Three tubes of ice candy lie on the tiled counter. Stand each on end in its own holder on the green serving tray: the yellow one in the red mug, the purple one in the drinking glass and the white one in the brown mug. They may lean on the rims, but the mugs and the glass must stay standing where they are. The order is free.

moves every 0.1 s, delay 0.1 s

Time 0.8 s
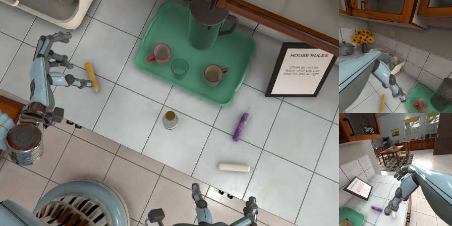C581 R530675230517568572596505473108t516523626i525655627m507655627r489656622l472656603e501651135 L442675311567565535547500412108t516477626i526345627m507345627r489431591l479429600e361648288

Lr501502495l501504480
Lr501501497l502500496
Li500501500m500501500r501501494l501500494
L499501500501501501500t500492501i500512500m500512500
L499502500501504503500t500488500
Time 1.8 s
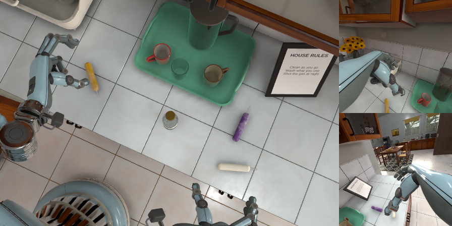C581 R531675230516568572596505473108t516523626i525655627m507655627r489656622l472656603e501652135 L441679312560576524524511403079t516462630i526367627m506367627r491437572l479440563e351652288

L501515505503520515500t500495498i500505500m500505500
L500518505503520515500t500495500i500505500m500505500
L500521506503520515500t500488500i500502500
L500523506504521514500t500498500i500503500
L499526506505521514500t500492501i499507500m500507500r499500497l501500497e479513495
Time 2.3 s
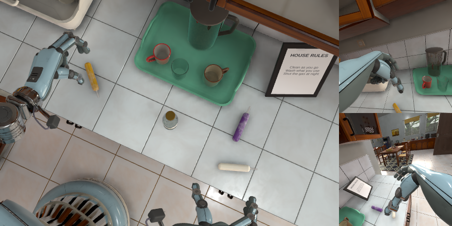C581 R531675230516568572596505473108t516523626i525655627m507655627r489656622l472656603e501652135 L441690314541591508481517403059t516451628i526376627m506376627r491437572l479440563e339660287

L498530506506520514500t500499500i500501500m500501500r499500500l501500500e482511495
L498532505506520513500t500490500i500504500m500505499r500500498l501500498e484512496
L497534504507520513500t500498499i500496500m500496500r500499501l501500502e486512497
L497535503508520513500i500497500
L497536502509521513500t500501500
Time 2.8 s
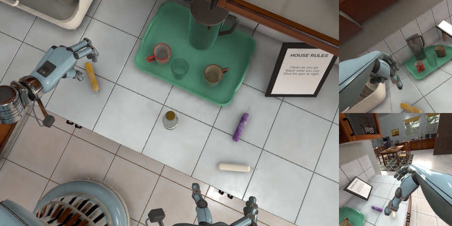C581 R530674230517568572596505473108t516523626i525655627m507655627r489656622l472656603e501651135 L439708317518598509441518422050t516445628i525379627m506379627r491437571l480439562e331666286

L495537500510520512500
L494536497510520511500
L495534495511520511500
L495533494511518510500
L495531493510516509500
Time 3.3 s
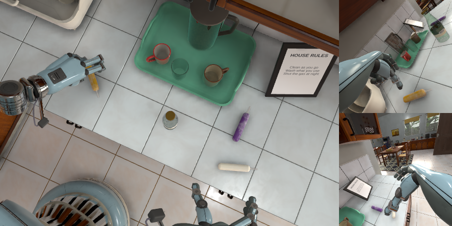C581 R531675230516568572596505473108t516523626i525655627m507655627r489656622l472656603e501651135 L436728317501597525412513454053t516445628i525377627m506376627r491437572l480439563e327671285

L495527493508513508500
L497521494506510506500
L498515496504506504500
L499508499502503502500
L500503500
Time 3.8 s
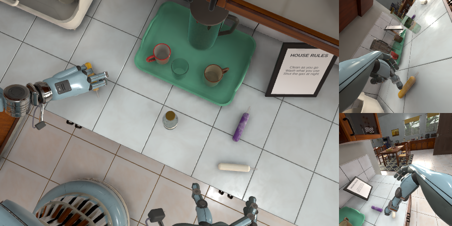C581 R531675230516568572596505473108t516523626i525655627m507655627r489656622l472656603e501651135 L433740314496593538404506474053t516445628i525377627m506376627r491437572l480439563e328674286

hold
hold
hold
hold
L500504500
L500509499t500496500i500503500m500503500r500500499l500500499
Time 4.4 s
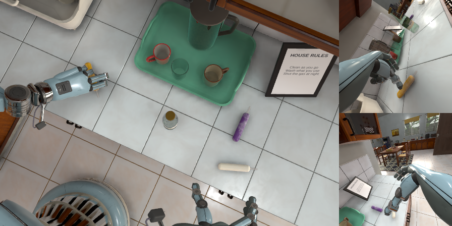C581 R531675230517568572596505473108t516523626i525655627m507655627r489656622l472656603e501651135 L434741315496593538404506474053t516445628i525377627m506376627r491437572l480439563e328674286

L500515499t500497499m500504500r499500500l501500500
L500519500t500494500i500505500m500505500r500500498l501500499e508504506
L500519500t500499500i500501500m500502500r500500501l501500500e508503506
L500514500
L499509499r500500501
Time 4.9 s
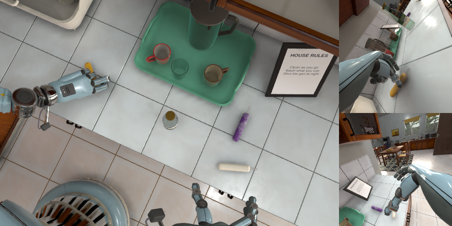C581 R531675230517568572596505473108t516523626i525655627m507655627r489656622l472656603e501651135 L434750315496593538404506474044t516441628i525380627m506381627r491437572l480439562e331676289

L499503500
R499499499 L500500500
hold
hold
hold
L500502500
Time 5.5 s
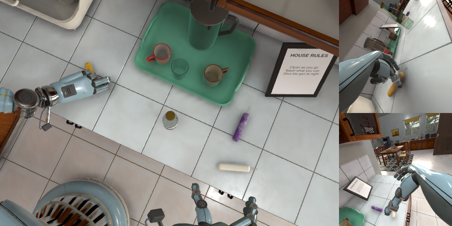C581 R530675230517568572596505473108t516523626i525655627m507655627r489656622l472656603e501651135 L434751315496593538404506474045t516442628i525380627m506380627r491437572l480439562e331677289

L500505499
L499506499
L499505500
L500505500
L500505500
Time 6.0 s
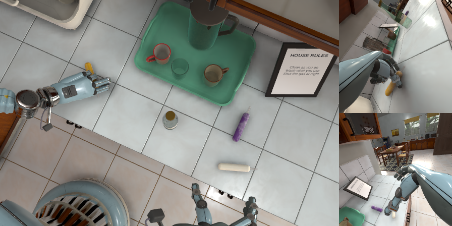C581 R530675230517568572596505473108t516523626i525655627m507655627r489656622l472656603e501651135 L434754315496593538404506474045t516442628i525380627m506380627r491437572l480439562e332678290

L500505500
L500507500
L499500500
Li501499501
Lt500500499
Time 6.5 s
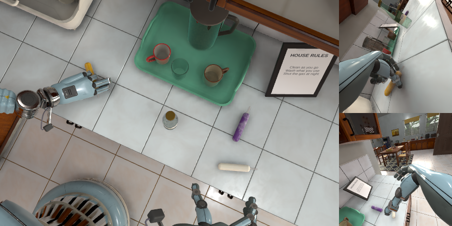C581 R530675230516568572596505473108t516523626i525655627m507655627r489656622l472656603e501651135 L434754315496593538404507474045t516442628i525380627m506380627r491437572l480439562e332678290

Li501500501
hold
Lt500501500
Lt500495499i500505500m500505500
L500500500
L500500499500501501500
Lt500495500i500505500m500505500
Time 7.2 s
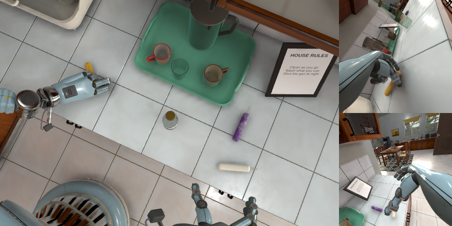C581 R530675230517568572596505473108t516523626i525655627m507655627r489656622l472656603e501651135 L434754315496593538404507475035t516435627i526383627m506385627r491437572l480439562e332678290

Lt500495502i500505500m500505500
Lt500495500i500505500m500505500
Lt500494499i500505500m500505500
Li500505500m500505500
Li500505500m500505500
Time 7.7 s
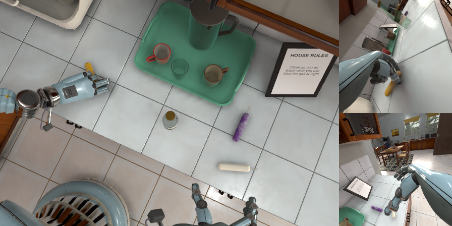C581 R530675230517568572596505473108t516523626i525655627m507655627r489656622l472656603e500651135 L434754314496592538403506475022t516429627i526389627m506391627r491437572l480439562e332678290

Lt500498500i500502500m500502499r500500499
Lt500493499i499505499m500504498r500500496l500500497
Lt501487497i499508498m500507497l501500496
Lt501487497m500508498r500501496
L500499501499500500500t501489498i499510499m500510498r499500496l501500496
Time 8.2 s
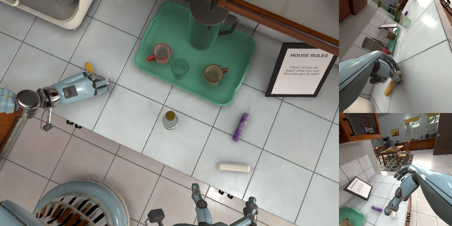C581 R530675230517568572596505473108t516523626i525655627m507655627r489656622l472656603e501651135 L434754314496592538403506475019t516427627i526391627m507393627r491437569l479439559e332678290

L499497501496500499500t501489495i499509499r499500496
L499493502492499496500r499500496l501500497
L500486503486498494500t501487494i499507499m500507499r500500496l500500497
L502481505482497491500
L506478507480494488500t502486494m499508498r500500496l500500497
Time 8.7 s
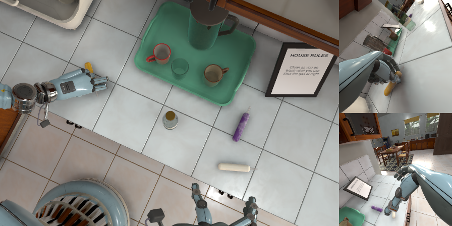C581 R530675230517568572596505473108t516523626i525655627m507655627r489656622l472656603e501651135 L434750315502598522404508472018t516428627i526393627m507394627r491438563l479439555e329675287

L508477510479490486500t502488495m499508498l500499497
L512478511481486485500r499499497
L516477512483484485500l500499498
L524470515484484485500t502487495i499508499m500509498r499498499
L531464518485484485500t502485495i499509499m500510498r500498499
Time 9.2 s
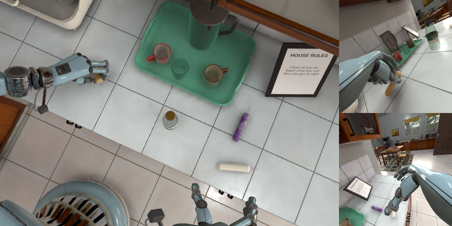C581 R530675230517568572596505473108t516523626i525655627m507655627r489656622l472656603e501651135 L442737320529595489418519446018t516428626i526393627m507394627r490438559l478438551e330676288

L536464520485484485500t502484494i498510498m500511497
L539468521484485484500r500498499e525505516
L539472521484485484500
L538476520484485484500
L539480521484485483500
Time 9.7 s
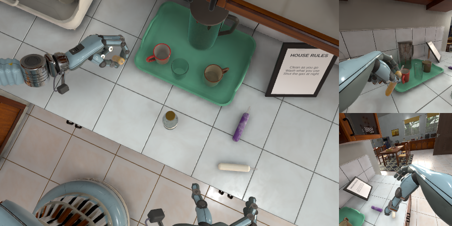C581 R530675230517568572596505473108t516523626i525655627m507655627r489656622l472656603e500651135 L464718330560576475444517419018t516428627i525393627m507394627r491436558l478438551e344680297

L540484522485487482500
L542490520488492482500
L540496516491495485500e537529510
L532501510495497490500e530522506
L523502505499498494500
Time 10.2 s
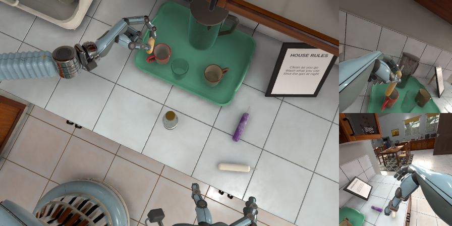C581 R530675230517568572596505473108t516523626i525655627m507655627r489656622l472656603e500651135 L488711340583547471462510408018t516428627i525393627m507394627r490435558l478438551e363693303

L513502503
L506502501i499509498
Lt502488496i500507499m499508498
hold
hold
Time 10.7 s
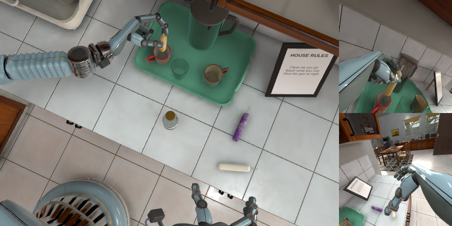C581 R530675230517568572596505473108t516523626i525655627m507655627r489656622l472656603e500651135 L493712342585545472464511408018t517428627i526393627m507394627r490435558l478438551e367696303

L498504500499500499500
L497511501498500498500
L497521502498500497500
L497528502
L497531501499500499500
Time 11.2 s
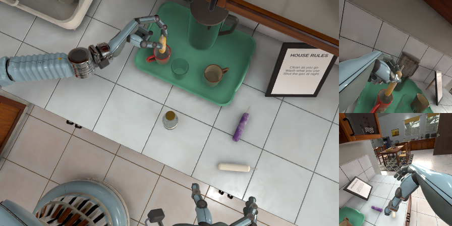C581 R530675230516568572596505473108t516523626i525655627m507655627r489656622l472656603e501651135 L492719342586541471464510407018t517428627i526393627m507394627r490435558l478438551e366705303

L499530500
L500524500500500499500
L500517499t501487495
L499510499
L499504500
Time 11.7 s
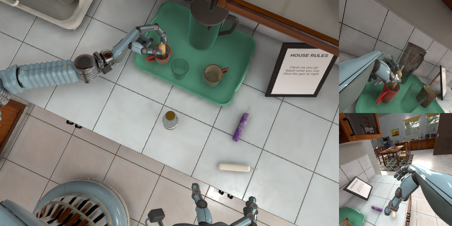C581 R530675230516568572596505473108t516523626i525655627m507655627r489656622l472656603e501651135 L491732342587540470464509407018t517428627i526393627m507394627r490435558l478438551e366715301

L500501500t502488496
hold
hold
hold
Lt501494498i499503499m500504499
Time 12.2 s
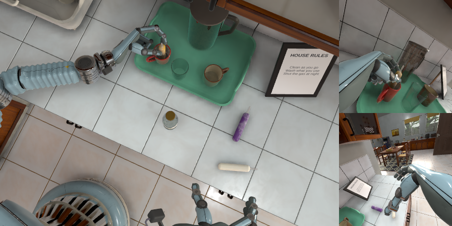C581 R530675230517568572596505473108t516523626i525655627m507655627r489656622l472656603e501651135 L491733342587540470464509407018t517428627i526393627m507394627r490435558l478438551e366716301

Lt499500500i500501500m500501500
Lt500502500i500498500m500498500
Lt500503501i500496500m500496500
Lt500508500i500490500m500490500r500500502l500500502
Lt500506499r500504505l500500504
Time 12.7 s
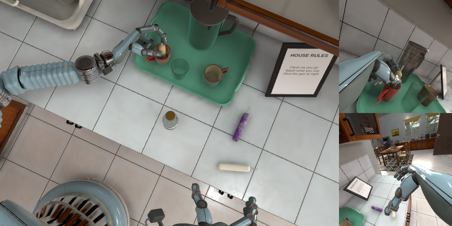C581 R530675230517568572596505473108t516523626i525655627m507655627r489656622l472656603e501651135 L491733342587540470464509407027t517432628i526388628m507389628r491435558l478438551e366716301

Lt500505499i500496500m500495500r500501508l501501505
Lt500501500i500501500m500500499r500501505l502502508
Lt500500499m500501500r500500504l502501506
Lt500498498r500500503l501499503
Ll501500502
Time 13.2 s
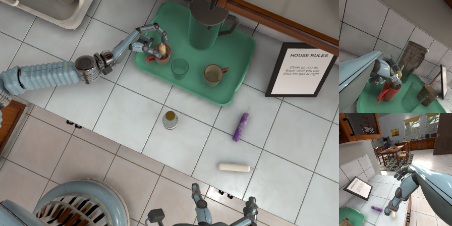C581 R530675230517568572596505473108t516523626i525655627m507655627r489656622l472656603e501651135 L491733342587540470464509407036t516437627i526385628m507385627r491438566l479439560e366716301

Lr500500503l501500502
hold
Lr500500503l501500502
hold
Lr500499502
hold
L497496500t500512501i499488500m500488500e497492501
L491492501501499501500t500520501i499480500m500480500
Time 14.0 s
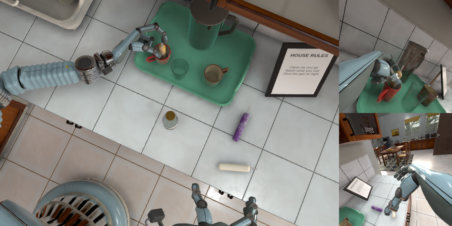C581 R530675230517568572596505473108t516523626i525655627m507655627r489656622l472656603e501651135 L491732342587540470464509407039t516439627i526383628m507383628r491437571l480439563e366714301

L482485500503497505500
L471480495506494510500
L465474488510494515500
L464475482512496520500
L466478479512498523500
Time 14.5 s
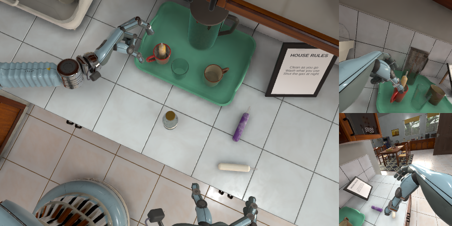C581 R530675230517568572596505473108t516523626i525655627m507655627r489656622l472656603e500651135 L475722339578562486470516406075t516457628i525365628m507365628r491437571l480439563e353696301

L467480477511500524500
L465480475510502525500
L461481474509504525500
Re500500501 L457483474507506524500e473467482
L453485476505507522500
